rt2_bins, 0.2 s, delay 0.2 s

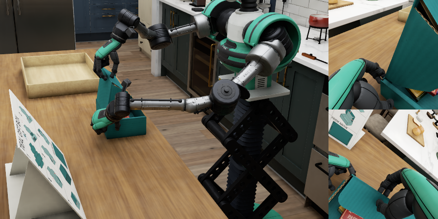R 580 -1 1064, -12 0 -99, 99 0 -12, 12, tips 16 37 122, 23 63 124, 6 63 123, -10 40 61, -21 40 55. L 601 95 899, -34 -49 -80, -85 53 4, 42, tips 15 -18 124, 24 -75 125, 6 -75 125, -10 -40 67, -21 -40 59. Base. Camera 844 1466 1552, -29 -88 -39, -95 30 2

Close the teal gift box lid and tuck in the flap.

0 121 127 125 127 112 128 194 128 126 129 129 129 129 128 129 128 128 129 128 128 129 127 128 128 128 128 128 128 144 128 128 128 128 128 128 128 128 128 128 128 128 128 128 128 128 128 128
